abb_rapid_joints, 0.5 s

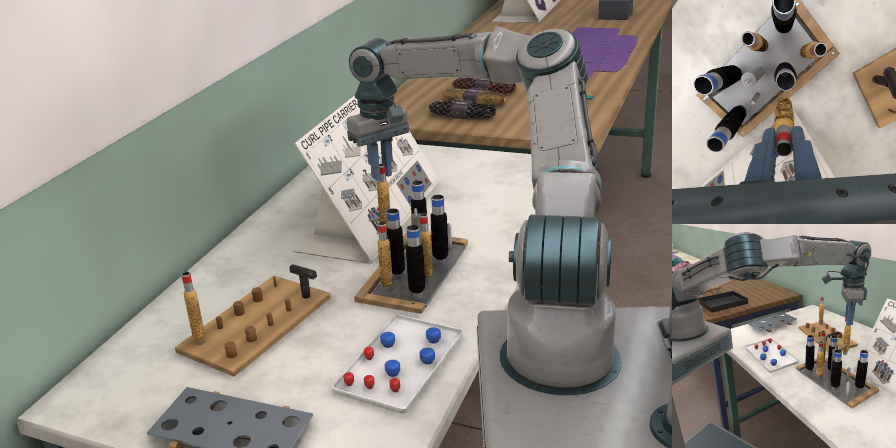R joints -80 -65 -102 79 -63 83 32, 340 -527 226, 0 0 -100, 83 55 0, 15. Torso joints 572. Base. Camera 194 993 906, 14 -88 -46, -99 -11 -10
MoveAbsJ [-80.1,-65.4,-102.4,79.3,-63.1,83.4,31.6], vmax, fine, tool0;
g_MoveTo 14.9;
Set_torso [572.1];
Set_base [0.0,0.0,0.0];

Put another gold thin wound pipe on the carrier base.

MoveAbsJ [-76.1,-66.4,-103.2,77.0,-63.8,83.5,25.3], vmax, fine, tool0;
g_MoveTo 11.0;
